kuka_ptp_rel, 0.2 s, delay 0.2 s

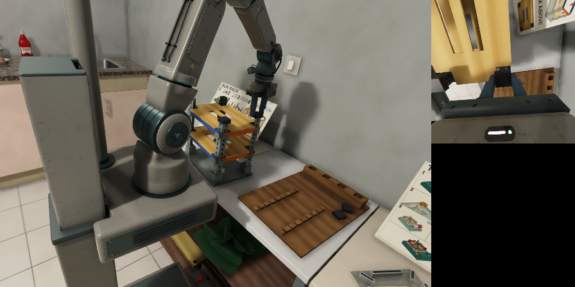R joints -13 17 2 111 0 51 -74, 496 119 291, 2 1 -100, 100 -2 2, 34. Torso joints 598. Base. Camera -148 -513 604, 52 71 -47, 83 -54 11

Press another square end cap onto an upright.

PTP_REL {A1 0.02, A2 0.15, A3 0.01, A4 0.15, A5 -0.01, A6 -0.30, A7 0.00}
GRIP(24.3)
